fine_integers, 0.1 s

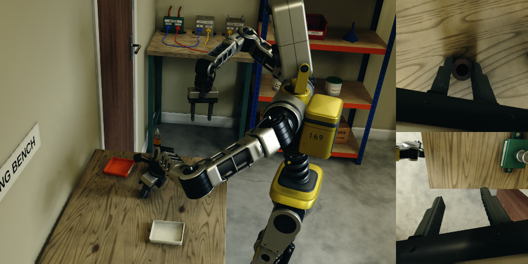R 385 -21 1093, 1 0 -100, 85 53 1, 56. L 494 238 869, 39 -6 -92, -14 -99 0, 29. Base. Camera -158 1490 1927, 30 -82 -49, -93 -37 6
38528,-2109,109261,15233,27396,60,5572,49362,23842,86913,30435,-2195,6168,2897,0,0,0

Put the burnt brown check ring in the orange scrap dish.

37378,-2830,109312,15286,27445,-33,5572,49393,23871,86914,30435,-2192,6169,1898,1,-1,-3
